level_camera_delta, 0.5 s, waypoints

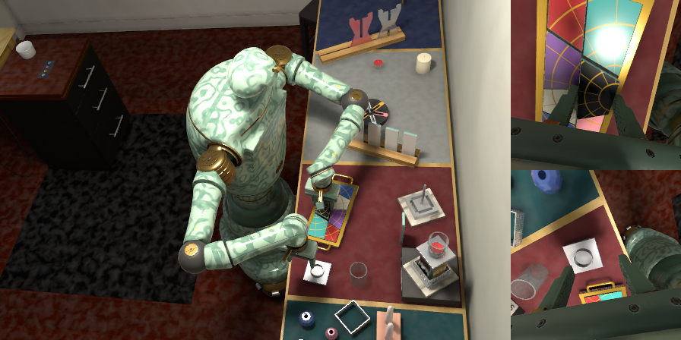R -107 1509 699, 1 100 0, -93 1 36, 65. L -21 1589 946, -1 100 0, -93 -1 37, 51. Base. Camera 1635, -14 81 57, 99 17 0

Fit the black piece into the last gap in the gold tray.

R500500500 L500507500500500500494 B500500500
